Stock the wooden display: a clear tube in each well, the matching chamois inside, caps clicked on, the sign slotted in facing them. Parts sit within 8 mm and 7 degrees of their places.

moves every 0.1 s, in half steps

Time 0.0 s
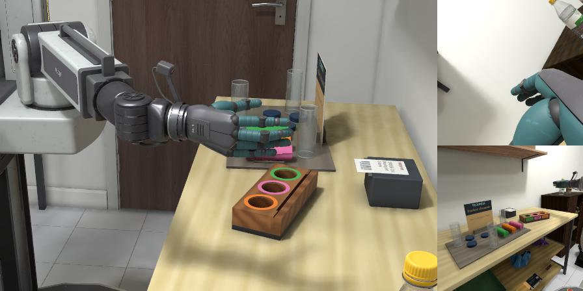C522 R524591501592497538538502408093t515490622i521603619m504605623r487605619l472601598e455594530

R503500501
B499502500
B496507500
B493515500
B489523500
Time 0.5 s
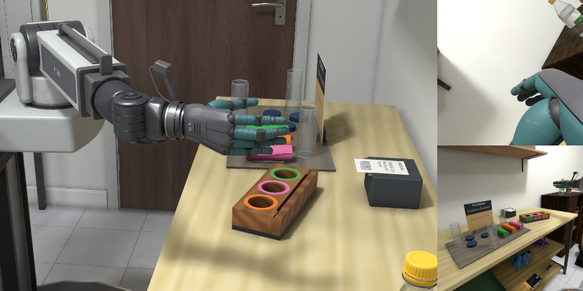C522 R522591505592497538538502408093t515490622i521603619m504605623r487605619l472602598e453594533

B485530499
B482535499
B480541500
B478546500
B476550499
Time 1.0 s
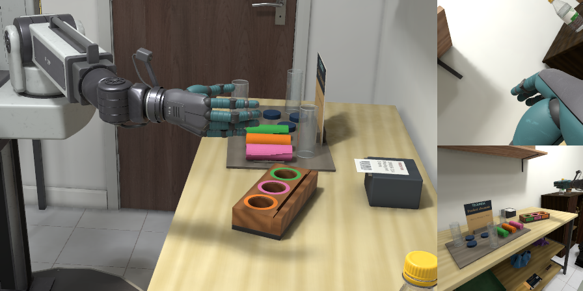C522 R511591526592497538538502408093t515490622i521603619m504605623r487605619l472602598e444594553

B474552499
B473553499
B473554499
B474553499
B475552499
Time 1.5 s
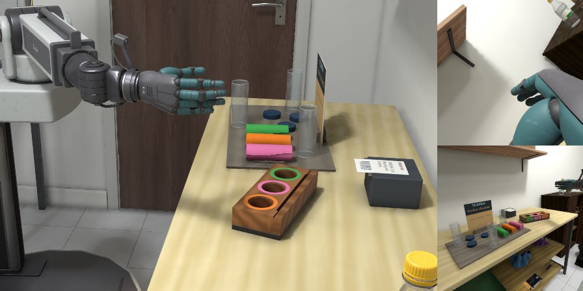C522 R497591555593497538538502407093t515490622i521603619m504605623r487605619l472602598e430595581

B476549499
B478545500
B480540500
B483534500
B486528499
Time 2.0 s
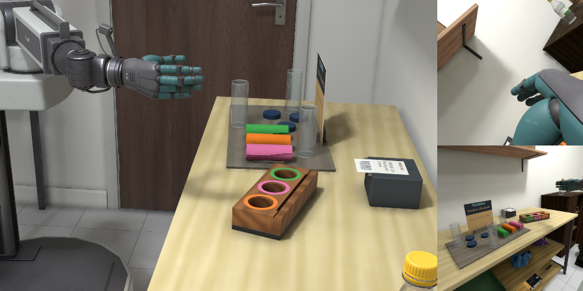C522 R486591576593497537537502407093t515490622i521603619m504605623r487605619l472602598e419595604

B489521499
B493513500
B497506500
hold
hold
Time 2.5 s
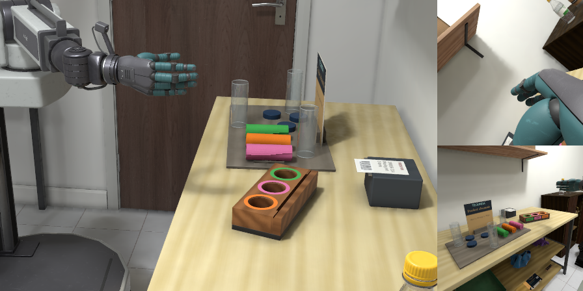C522 R484591581593497537537502407093t515490622i521603619m504605623r487605619l472602598e415595610

hold
hold
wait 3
Ri501500500r500495501l500499500
Rm501500500r500474502l501486506
Ri502500500m502500500r501442488l504458504
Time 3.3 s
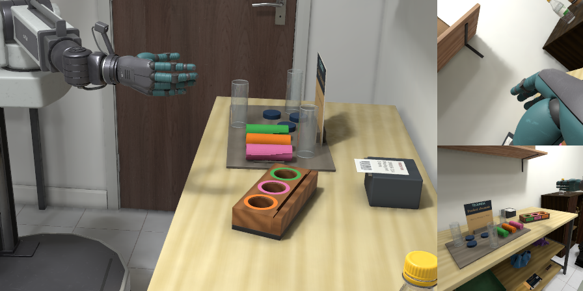C522 R484591581593497537537502407093t515490622i522603619m504605623r487589622l472594602e415594610

Rm502500500r503436465l508440486
Rr504455462l508448469
Rr503482469l507472469
Rr501497490l503492485
Rr500499497
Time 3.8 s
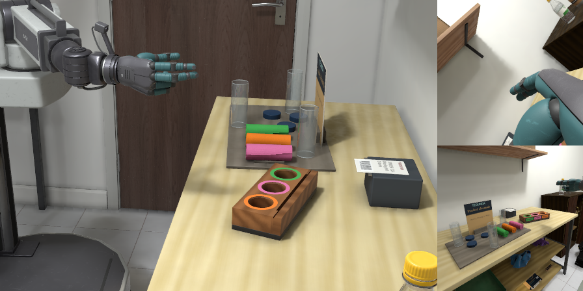C522 R484591581593497537537502407093t515490622i523603619m506605623r491533582l481534575e415594610

R508496506t500503500i500498501m500497500r500499496l501499496
R519490517t500505500i500496501m500495500
R538486531498500505500t500505500m500495500
R562490548494500513500t500505500m500495500
R577496562492500520500t500505500m500495500l501500500
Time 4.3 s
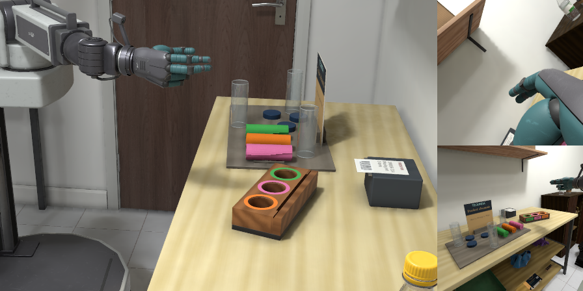C522 R494589589593504537537502407088t515497622i523599620m506599623r491531578l481533570e421591615

R583498568490500525500t500504500i500497501m500495500
R584500570488500527500i500495502
R583502573488500527500
R581506573488500527500
R581508573487500530500
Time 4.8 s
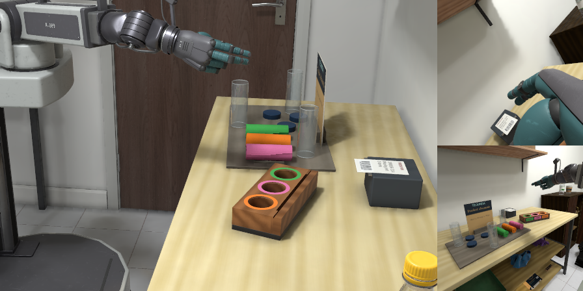C522 R515591608588530536537502407080t515499622i523594622m506595623r491532578l481532570e439582630

R582514571487498530500
R583516568487498530500
R583520568487500530500
R581524567487500528500
R580532565487500528500
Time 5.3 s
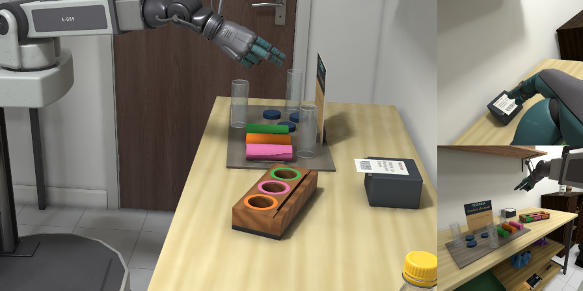C522 R536597626577556531538500407080t515499622i523594622m506595623r491532578l481532570e461575646

R577542562489500529500
R566550555490500525500
R551558542491500518500
R533554527495500510500
R517546513
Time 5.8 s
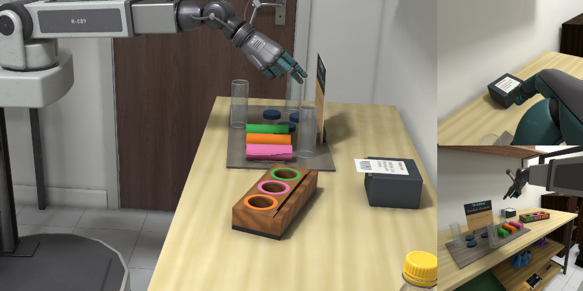C522 R549611638566570526537500407080t515499622i523594622m506595623r491532578l482532570e479579657

R506528504
R503514501501500502500
hold
hold
hold
R501506497
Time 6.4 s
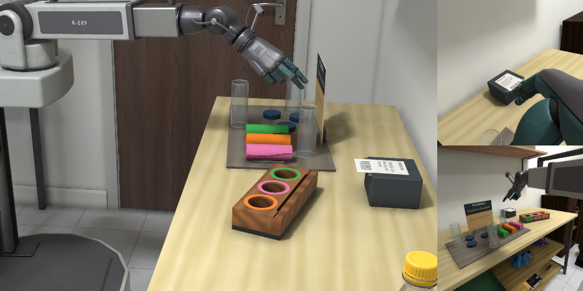C522 R550614638566571527537500407080t515499622i523594622m506595623r491532578l482532570e481582658

R502516495
R507538495500498500500
R510556499
R511552502
R512534504
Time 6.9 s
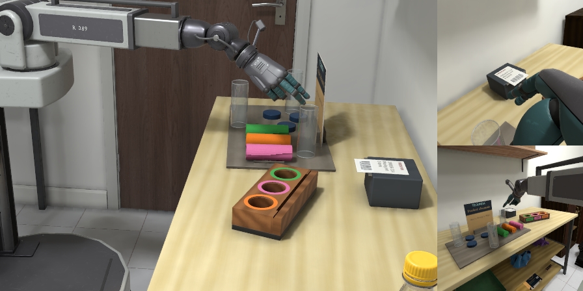C522 R552624638565571527538500408080t515499622i523594622m506595623r491532578l482532570e482590657

R507516502
hold
hold
hold
R510512503t500503500i500497501m500497500
R517526507498500501500t500505500i500495501m500495500
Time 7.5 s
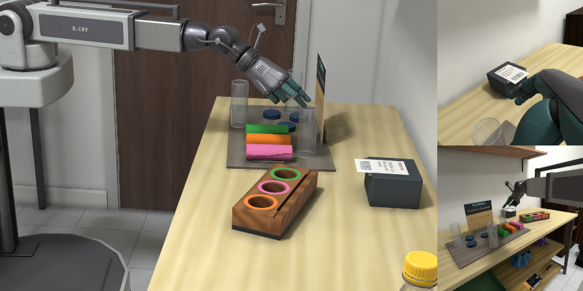C522 R553626638565571527538500408079t515500622i523594622m506594623r491532578l482532570e483593657

R524534508m500495500
R524536508t500504500i500495501m500495500
R524538508t500504500i500496500m500495500
R524536508m500495500
R520530508t500503500i501497500m500495500
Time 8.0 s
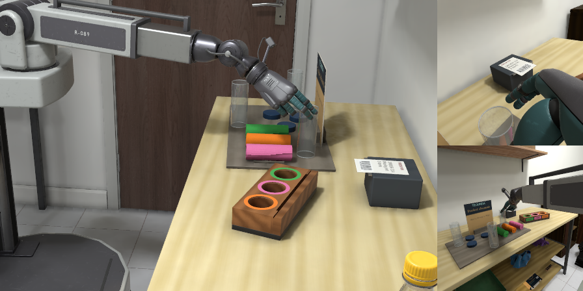C522 R559636641565571527538499408065t515507622i523586623m506586623r491532578l482532570e489601659

R515524505t500503500i501495500m500495500
R510512503t500503500i500494500m500495500
R504504501t500504500i500495500m500495500
Rt500504500i500495500m500495500
Rt500504500i500495500m500495500
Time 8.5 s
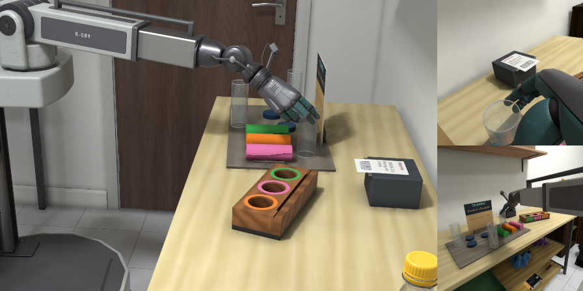C522 R561639642565571527538499408052t515512622i524579623m506579623r491532578l482532570e491603660

Rt500504500i500495500m500495500
Rt500504500i500495500m501495500
Rt500499500i500495500m501495500
Rt500504499i500498500m500498499l501500500
Rt500511498i499497499m499497498r500499496l501499497
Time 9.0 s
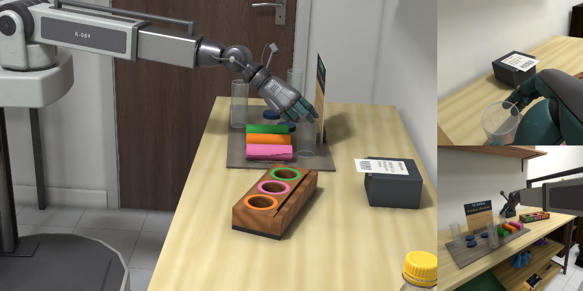C522 R561639641565571526538499408046t515513622i524574623m507573623r491532578l482532570e491603660

Rt501517497i499496499m499496498l502499496
Rt501514497i499494499m500494498r500499496
Rt501513498i499492500m500492499r500499496l502500496
Ri499492499r500499496l501499496
Rr500499496
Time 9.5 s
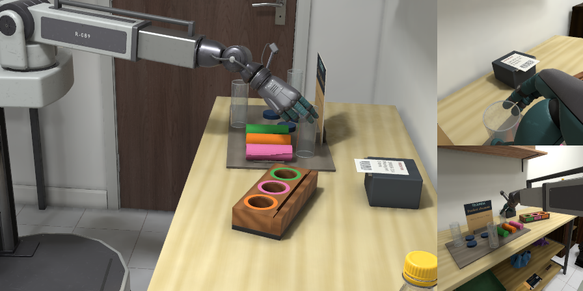C522 R561639641565571526538500408042t515517622i523574623m506573623r492530573l483531564e491603660

R500496500m500493498r500499496l501500496
R499480498r500499496l501500496
R497460492501504502500
R490438478501510502500r500499496l500500497
R482426462499518504500
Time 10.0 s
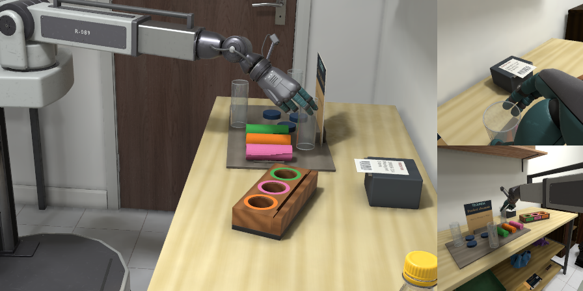C522 R560631639566571524535500406041t515516622i523573623m506572623r492529568l483531559e491596659

R474428445500526506500t500513498i500495500r500500496
R470436432501532508500
R467446425501536508500
R465456419501536508500
R463466413499536509500t501513498i499494499r500501497l501500500
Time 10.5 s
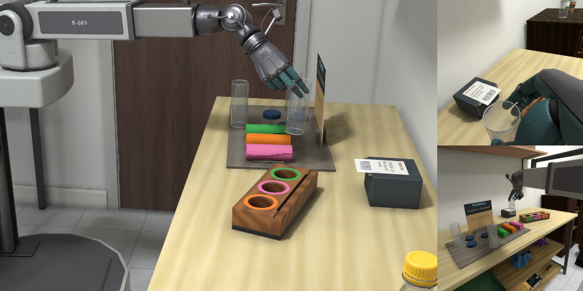C522 R551615621565576507507502400041t515517622i524573623m506573623r492528565l483531557e490580653

R462474411499536509500
R462482410501536508500
R462488410501536508500
R462496410499536509500
R461506408500536511500
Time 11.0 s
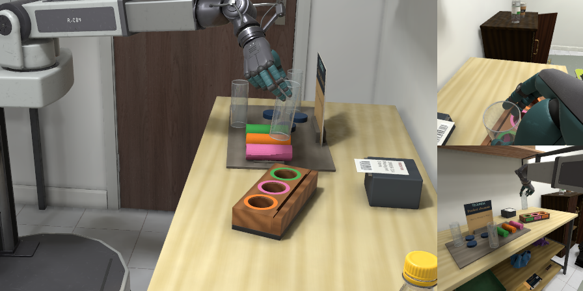C522 R540610596558580487475502403041t515517622i523573623m506573623r492529564l483531556e493574641

R462518410500536511500
R464530415499534509500
R470540428500526506500
R478544444499518504500
R485540463
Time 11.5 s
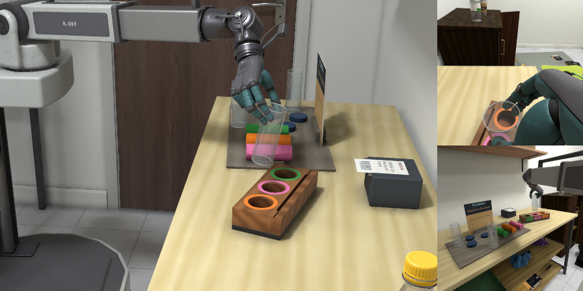C522 R531618575547584473451500413041t515517622i523573623m506573623r492529564l483531556e496580626

R491530480
R497516492
hold
hold
hold
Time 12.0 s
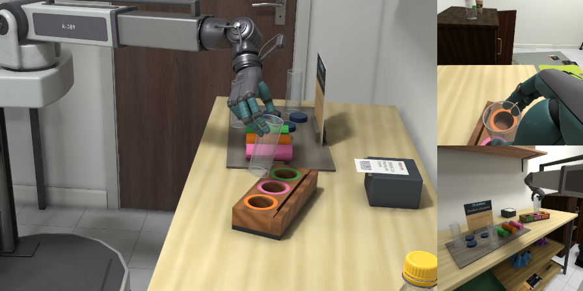C522 R530622573547584472450499413041t515517622i523573623m506573623r492529564l483531556e496583624

R500502483500502500500
R499504462
R499508443502500499500
R498510433
R497508431
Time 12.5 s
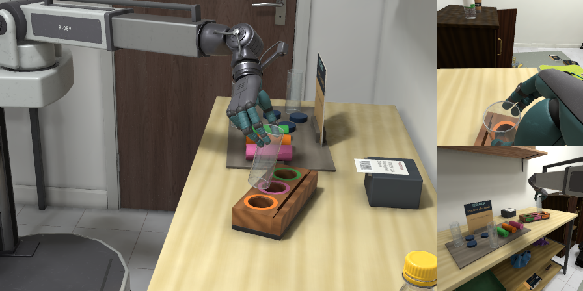C522 R529624560547584473450500414041t515517622i523573623m506573623r492529564l483531556e496584614

R500508439
R499506454500502500500
R499504468
R500508483
R504512494
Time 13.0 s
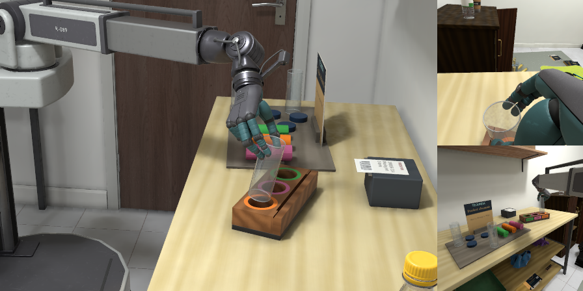C522 R529627550547584473449500414041t515517622i523573623m506573623r492529564l483531556e497586604

R508512497499500498500
R506512500496500495500
R493516505493500487500
R483524512490500484500
R479530514490500482500
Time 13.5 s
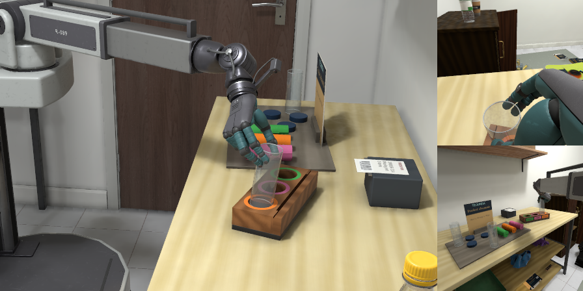C522 R528631551554578468449500414041t515517622i523573623m506573623r492529564l483531556e493592606

R482534515490500482500
R487532511493500486500
R492528507495500491500t503513497i500494499
R497516503
hold
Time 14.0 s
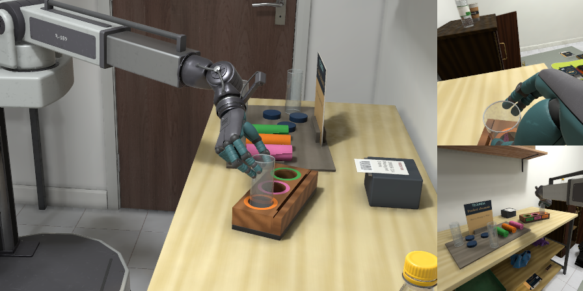C522 R525637553561571464449500414041t515517622i524573623m506573623r492529564l483531556e486602610

hold
hold
R503498503t501506499i500497500m500496499r500500499
R504498505t500500501i499500500m499500500r500500499
R504496505t500499500i500501500m500501500r499500500
R503492503r499500500
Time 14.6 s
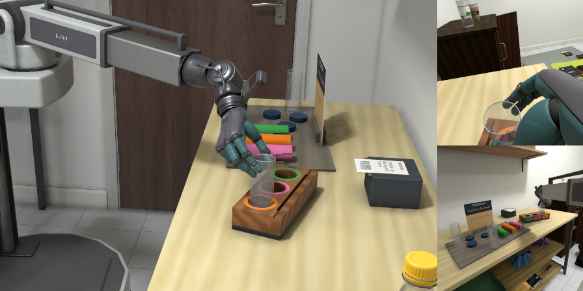C522 R526637553560571464449500414045t515515622i524575623m506575623r492529564l483531556e487601611

R503474501t501500499i500501500m500501500r500500499
R501454504t501500500i500501500m500501500r500500499
R502428518t501496500i500506500m500505500r500500501l500500501
R504412537t500491500i500511500m500511500r500500505l500500502
R510410564t500489500i500511500m500514500r499501509l500500508
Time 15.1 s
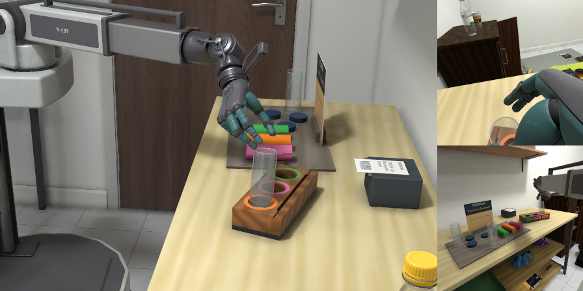C522 R526620559560571465449500414059t515509622i524583623m506583623r492529567l483531558e487589614

R515418590t500490500i499510500m500512500l500500508
R516428607t500492500i500510499m500509500r499502508l499502510
R515436616t500496500i500507499r500501503
R516448619i500504499m500503500r500501503l500501505
R520456622500498500500l500501502
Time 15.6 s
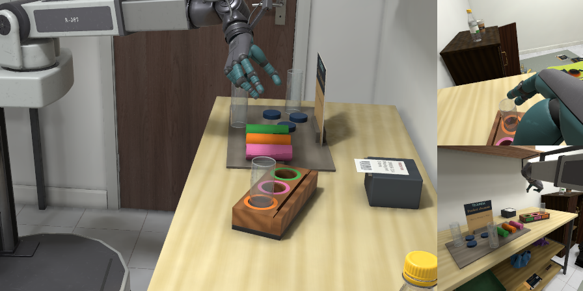C522 R530603588560571464449500414079t515500622i524594622m506595623r491531577l482532569e489573639

R520464624500492500500l500500502
R518470625500486500500
R517476627502480499500
R517482627502474499500
R519490627500470500500
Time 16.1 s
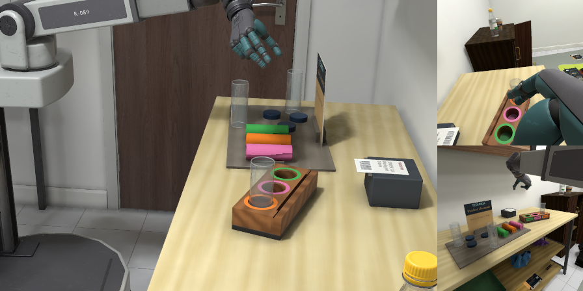C522 R534595622566571475464500407080t515500622i524595622m506595623r491531578l482532570e486567665

R521494626500470500500
R522500628500470500500
R520506629500470500500
R520514629502470499500
R521518626502470499500
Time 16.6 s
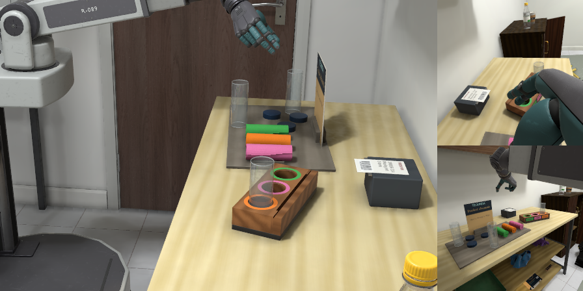C522 R539596657570571493489500401080t515500622i524595622m506595623r491531578l482532570e480568688

R522524624500470500500
R522528624500470500500
R522534624500470500500
R524540623502468499500
R525546619503468501500
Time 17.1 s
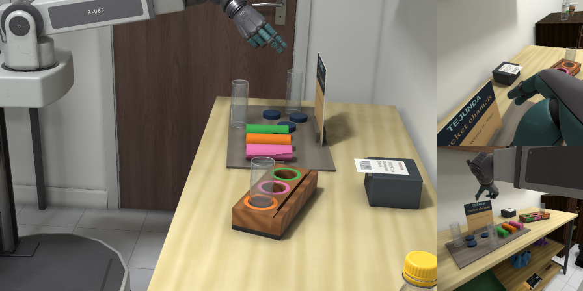C522 R544605690570571511516500401080t515500622i524595622m506595623r491531578l482532570e478574707

R524552617501470502500
R525558612500472500500
R524562604502474499500
R522562588502482499500
R522558569501488502500
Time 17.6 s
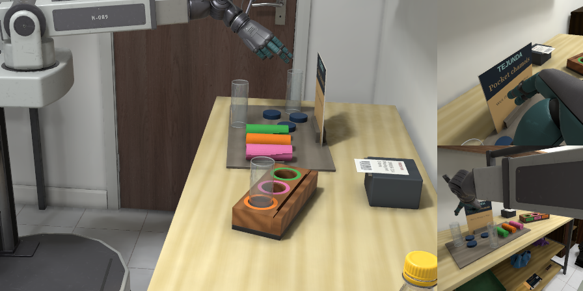C522 R550620718566571525536499407080t515500622i524595622m506595623r491531578l482532570e480586723

R518548545
R512534521
R507518508
hold
hold
hold
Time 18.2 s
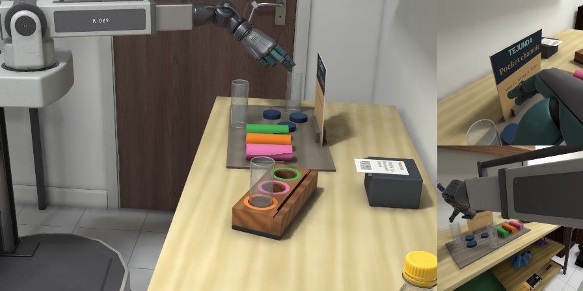C522 R552626723565571526537500407080t515500622i524595622m506595623r491531578l482532570e482592728

hold
hold
R502500495
hold
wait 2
R508512506t500503500i500497501m500497500
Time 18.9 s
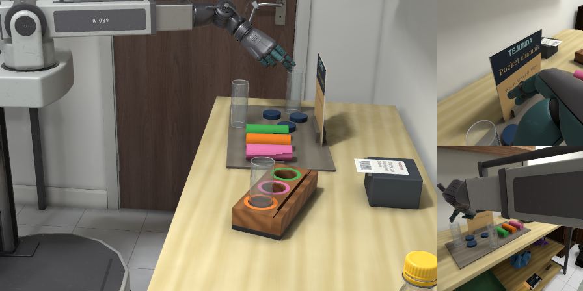C522 R552626723565571526537500407080t515500622i524595622m506595623r491531578l482532570e482592727

R517522513501498497500t500505500i500495501m500495500
R525530517
R526532514t500504500i500495501m500495500
R526536512t500503500i500494500m500495500
R525534510t500503500m500495500
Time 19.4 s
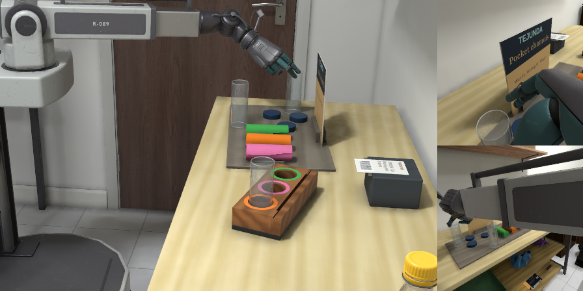C522 R558634727566571527538500408067t516506622i524587623m506588623r491531578l482532570e488599731

R522530507t499503500i500496500m500495500
R517524505t499503500i500495500m500495500
R509514501t500503500i500494500m500495500
Rt500503500m500495500
Rt500504500i500495500m500495500
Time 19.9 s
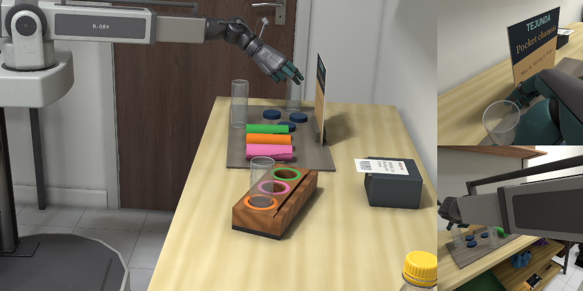C522 R561639728566570527538500408054t515511622i524579623m506581623r491531578l482532570e491603732

Rt500504500i500495500m500495500
Rt500504500i500495500m500494500
Rt500504500i500495500m500494500
Rt500499500i500501500m500494500
Rt500503500i500499500m500499500
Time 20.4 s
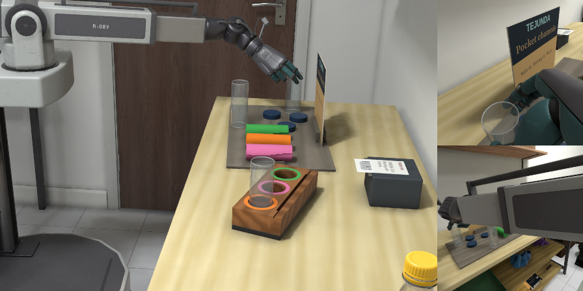C522 R561639728566570527538500408045t515513622i524574623m506573623r491531578l482532570e491603732

Rt500509499i499497500m500497499r500500498l501500499
Rt501515497i499494499m500495498r500499496l502499496
Rt501515497i499493499m500493497
Rt501515497i500491499m500491498r500499496l502499496
Rr500499496l502500496
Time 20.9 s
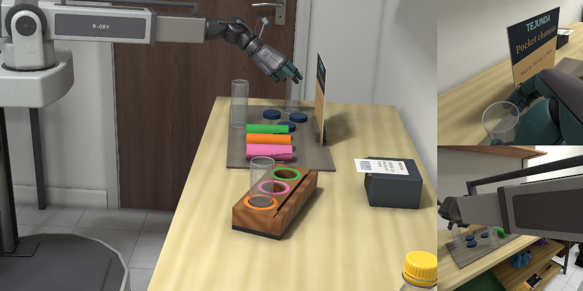C522 R561639728566571527538500408042t515516622i524573623m506573623r492530575l483531566e491603732

Rr500499496l501500496
R501496497i499493499r500499496l501499496
R499480490r500499496l500499496
R497464473500502500500r500499496
R492454441501510502500r500499496
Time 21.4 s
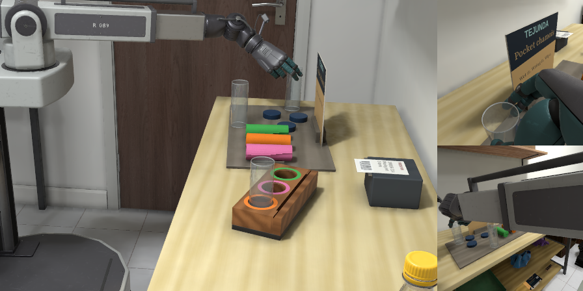C522 R561635726566571527538500407040t515516622i524572623m506572623r492529569l483530559e491600730

R487452409501518504500r500500496l501501499
R482454390500526506500
R481462379500532506500
R481468375500536506500r500500497l500501499
R482472375501538508500
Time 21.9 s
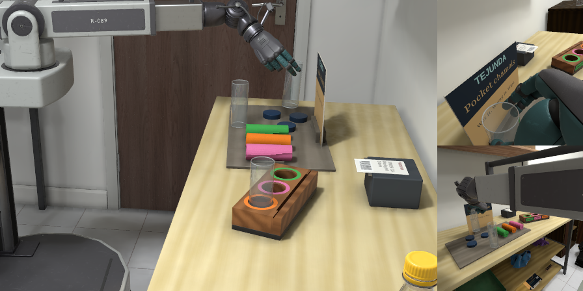C522 R556624697567574511515502401040t515516622i524572623m506572623r492529566l484531557e491589715

R482474375501538508500
R483476374501538508500
R483480373501538508500
R483482373500538506500
R483482373500538506500
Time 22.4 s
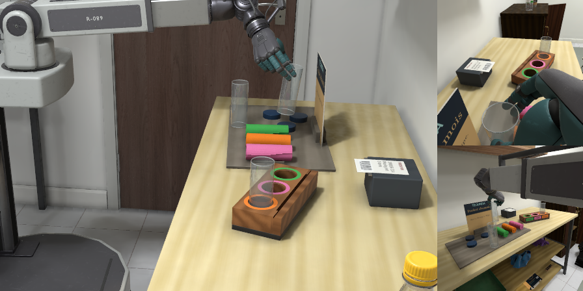C522 R551618663562578491481503402040t515517622i524572623m506572623r492529565l483531556e497581696

R483484373501538508500
R483488373499538509500
R483490373499538509500
R485490372501536508500
R484492370500534506500
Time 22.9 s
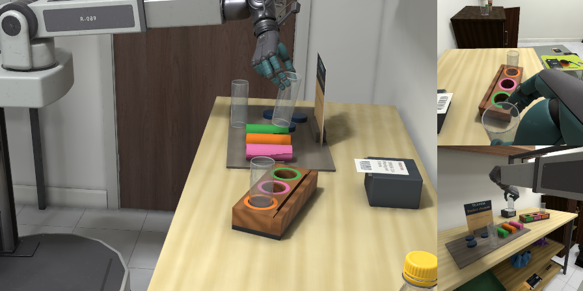C522 R546614629550582473450502414040t515517622i524572623m506572623r492529565l483531556e507576672

R482496371499526504500
R482500371499516503500
R481502369
R480506369
R481514373
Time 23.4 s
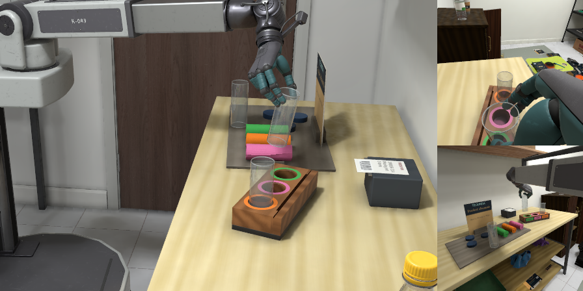C522 R540614594544584467439501421040t515517622i524572623m506572623r492529565l483531556e509576643

R483520379
R485528397
R489534419498500501500
R494534447
R496528470
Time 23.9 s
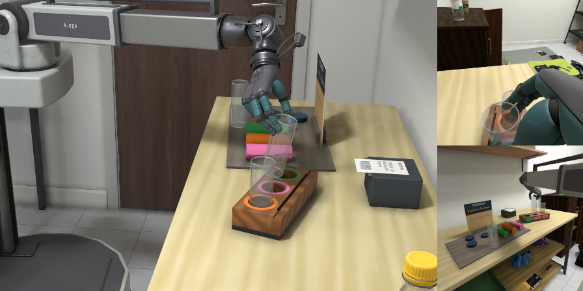C522 R537622569544584467439500421040t515517622i524572623m506572623r492529565l483531556e507582622

R498516488
R501506497
hold
hold
hold
hold
